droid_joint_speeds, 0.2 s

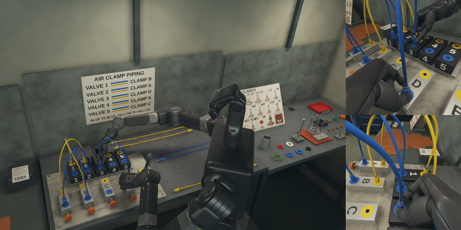R joints 74 32 -79 58 112 -48 -4, 618 -122 100, -22 50 -84, 91 42 0, 2, tips 14 35 124, 16 59 126, 7 45 63, -11 44 56, -22 42 51. L joints 38 19 -61 117 7 -79 89, 433 -51 79, 14 -51 -85, -98 -17 -7, 2, tips 16 -35 124, 17 -58 126, 7 -45 62, -10 -44 55, -22 -42 50. Torso joints 338. Base. Camera 23 938 1110, 18 -84 -52, -97 -24 5

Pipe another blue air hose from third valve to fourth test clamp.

[-0.04, -0.02, 0.01, -0.03, 0.00, 0.01, -0.04, 1.00, 0.006, 0.026, -0.016, 0.004, -0.021, -0.015, 0.000, 0.000, 0.000, 0.000, 0.000, 0.000, 0.000, 0.000, 0.000, -0.02, 0.00, -0.01, -0.05, -0.01, 0.04, -0.01, 1.00, 0.002, -0.033, -0.018, 0.006, 0.027, -0.017, 0.000, 0.000, 0.000, 0.000, 0.006, 0.002, 0.000, 0.000, 0.000, 0.000, 0.000, 0.000, 0.00]
